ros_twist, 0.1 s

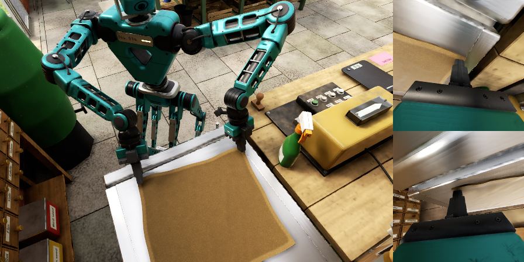R 529 187 13, 52 32 -79, -53 85 0, 0. L 298 488 13, 17 24 -96, -82 57 0, 0. Camera 777 494 697, -58 -22 -79, -32 95 -3

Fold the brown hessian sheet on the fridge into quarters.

right_twist: {linear: {x: -0.005, y: 0.005, z: -0.012}, angular: {x: 0.00, y: 0.00, z: 0.00}}
right_gripper: {position: 0.000}
left_twist: {linear: {x: 0.002, y: -0.005, z: -0.009}, angular: {x: 0.00, y: 0.00, z: 0.00}}
left_gripper: {position: 0.000}
